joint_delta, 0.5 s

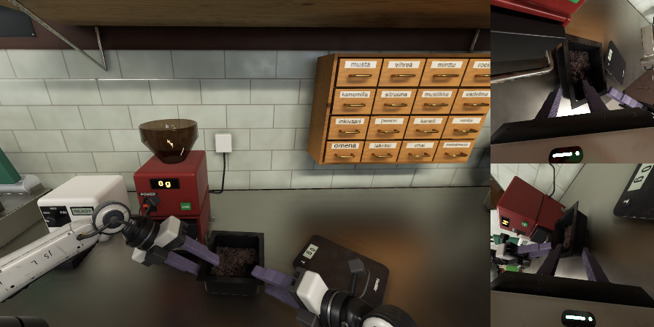R joints 67 5 -90 82 -92 21 -134, 428 274 62, 6 91 -42, 33 -41 -85, 52. L joints 130 130 -126 126 -91 63 -137, 362 415 59, 59 -33 -73, 48 -59 65, 52. Torso joints 403. Camera 138 64 509, 67 63 -38, 69 -73 0

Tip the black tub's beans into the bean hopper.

R500500500499501500499462 L500500499499500500500462
